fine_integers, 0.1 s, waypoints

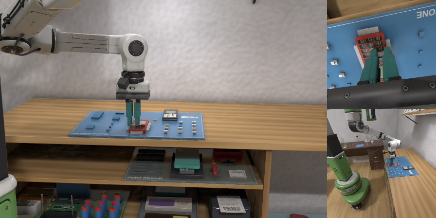R 662 36 33, 0 0 -100, -28 96 0, 12. Base. Camera -453 -466 366, 91 33 -23, 34 -94 1
66234,3585,3266,4411,-31095,8,1186,0,0,0

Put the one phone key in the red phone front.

66242,3610,3231,4474,-31125,-22,2186,35,-4,-1
